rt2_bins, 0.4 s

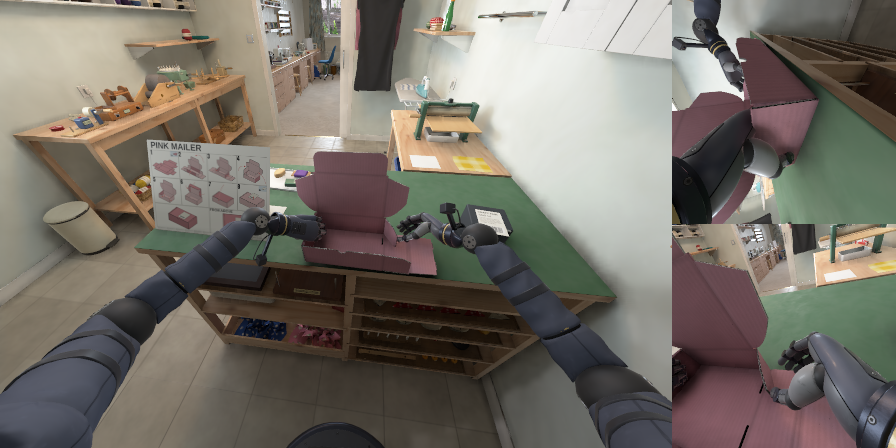R 644 -185 61, 17 74 -65, 98 -22 1, 35, tips 13 19 125, 21 70 125, 4 69 126, -13 70 122, -28 72 109. L 664 94 25, 71 -15 -69, 20 98 0, 4, tips 15 -37 123, 19 -55 124, 4 -55 122, -12 -54 121, -28 -57 109. Base. Head 2 42. Camera 132 3 549, 74 2 -67, 3 -100 0

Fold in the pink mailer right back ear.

0 135 160 126 154 122 127 190 128 133 127 128 125 127 128 126 127 128 123 128 128 123 128 128 128 128 128 128 128 255 127 127 128 128 128 128 128 127 128 127 126 129 128 128 128 128 128 128 128 128
